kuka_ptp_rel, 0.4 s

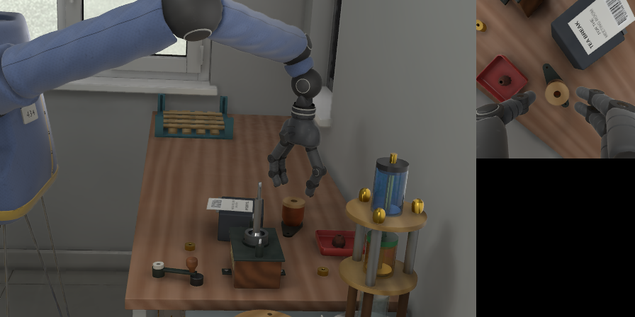R joints 117 15 -119 88 -70 28 23, 830 -12 124, -2 0 -100, -75 66 2, 72, tips 0 -48 177, 15 47 178, -15 47 178. Torso joints 530. Base. Camera 703 -1702 737, -1 95 -31, 100 3 6

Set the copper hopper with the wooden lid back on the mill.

PTP_REL {A1 -1.42, A2 -0.42, A3 0.55, A4 -0.34, A5 0.36, A6 -1.43, A7 3.40}
GRIP(72.5)
